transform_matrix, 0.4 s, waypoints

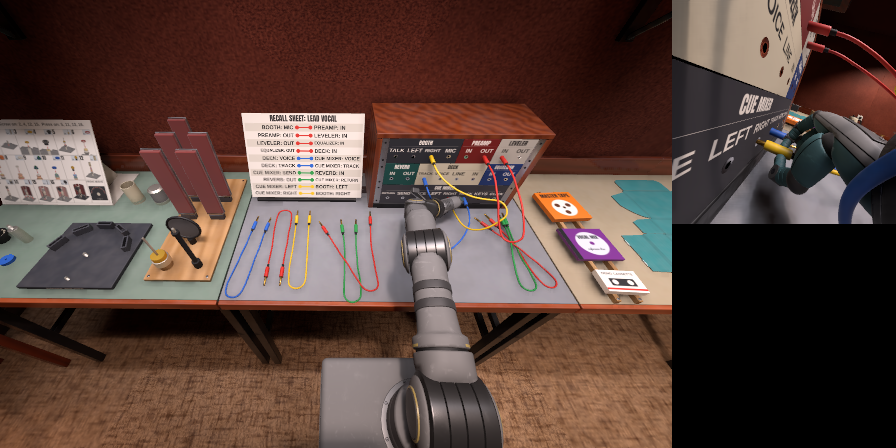R 688 -257 44, 51 -43 -74, -4 -88 48, 1, tips 14 28 90, 16 46 91, 5 38 53. Base. Head 0 49. Camera 17 158 710, 66 0 -75, 0 -100 0
matrix: 0.856 -0.044 0.515 0.688 0.214 -0.877 -0.431 -0.257 0.470 0.479 -0.741 0.044; gripper: 0.001; thumb: 0.014 0.028 0.090; index: 0.016 0.046 0.091; middle: 0.005 0.038 0.053
base: 0.000 0.000 0.000
head: -0.001 0.851

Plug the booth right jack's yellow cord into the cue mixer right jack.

matrix: 0.856 -0.041 0.515 0.711 0.215 -0.878 -0.428 -0.257 0.470 0.478 -0.742 0.045; gripper: 0.000; thumb: 0.017 0.049 0.078; index: 0.020 0.027 0.078; middle: 0.005 0.037 0.053
